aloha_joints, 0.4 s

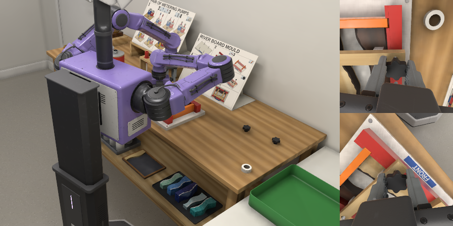R joints 106 23 78 116 -50 -94 -106, 368 -4 104, 0 0 -100, -70 72 0, 34. L joints 133 -12 12 76 17 -67 101, 577 93 106, -1 0 -100, 91 -41 -1, 34. Torso joints 747. Base. Camera -836 -976 958, 69 52 -51, 62 -79 4
[2.326, -0.207, 0.212, 1.319, 0.298, -1.164, 1.768, 0.36, 1.858, 0.400, 1.355, 2.018, -0.878, -1.637, -1.853, 0.36, 0.747, 0.000, 0.000, 0.000]

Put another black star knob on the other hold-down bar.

[2.299, -0.198, 0.220, 1.316, 0.266, -1.138, 1.771, 0.25, 1.840, 0.397, 1.342, 2.016, -0.907, -1.621, -1.857, 0.00, 0.747, 0.000, 0.000, 0.000]
